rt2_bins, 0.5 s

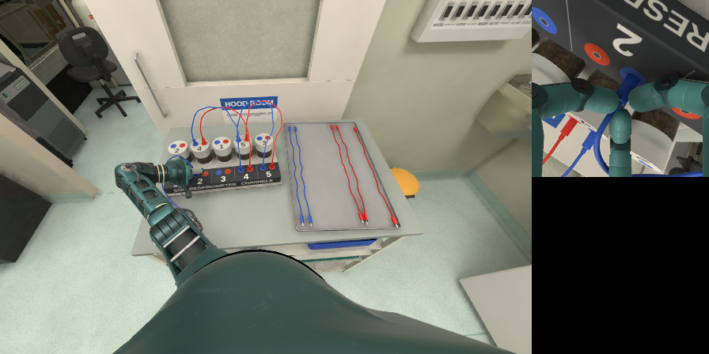R 620 206 937, 59 -29 -75, 21 96 -20, 10, tips 0 -11 136, 14 8 135, -11 6 136. Base. Head -8 54. Camera 103 -10 1570, 58 -8 -81, -14 -99 0

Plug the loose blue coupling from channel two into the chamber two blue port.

0 105 140 171 124 119 147 212 128 124 129 129 128 128 124 130 128 128 128 128 128 128
